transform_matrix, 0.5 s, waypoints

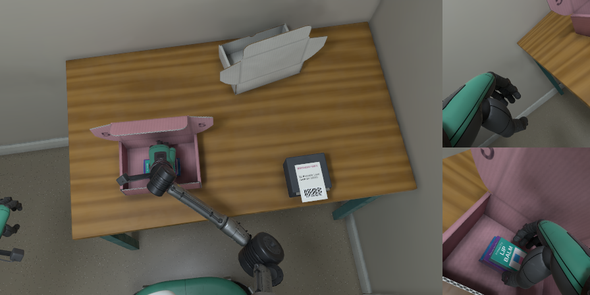R 557 8 853, -1 9 -100, 100 0 -1, 59, tips 15 9 125, 21 84 126, 4 83 125, -13 84 122, -28 92 108. L 424 401 922, 18 -1 -98, -98 8 -18, 35, tips 15 -22 125, 21 -72 125, 4 -72 126, -13 -72 122, -27 -74 109. Base. Camera 179 -152 2111, 31 -3 -95, -10 -99 0
right matrix: 0.003 1.000 -0.014 0.557 0.996 -0.002 0.086 0.008 0.086 -0.014 -0.996 0.853; gripper: 0.059; thumb: 0.015 0.009 0.125; index: 0.021 0.084 0.126; middle: 0.004 0.083 0.125; ring: -0.013 0.084 0.122; little: -0.028 0.092 0.108
left matrix: -0.079 -0.981 0.178 0.424 -0.997 0.078 -0.012 0.401 -0.002 -0.178 -0.984 0.922; gripper: 0.035; thumb: 0.015 -0.022 0.125; index: 0.021 -0.072 0.125; middle: 0.004 -0.072 0.126; ring: -0.013 -0.072 0.122; little: -0.027 -0.074 0.109
base: 0.000 0.000 0.000

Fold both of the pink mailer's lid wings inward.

right matrix: 0.003 1.000 -0.014 0.547 0.996 -0.002 0.086 -0.007 0.086 -0.014 -0.996 0.911; little: -0.027 0.086 0.109
left ring: -0.013 -0.071 0.121
